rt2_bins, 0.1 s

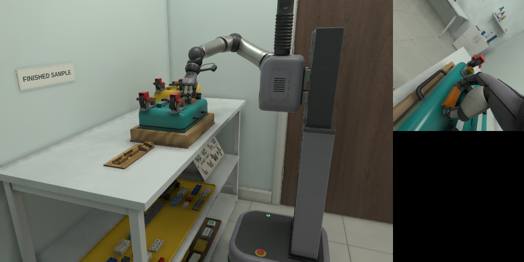R 400 95 904, 2 -1 -100, 1 100 -1, 45, tips 13 9 104, 20 66 105, 5 66 105, -9 37 47. Base. Camera -31 1214 1153, 33 -89 -31, -94 -34 -1

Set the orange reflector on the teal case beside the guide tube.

0 128 128 128 128 128 128 155 127 121 128 128 130 128 128 131 129 128 128 128 128 128 128
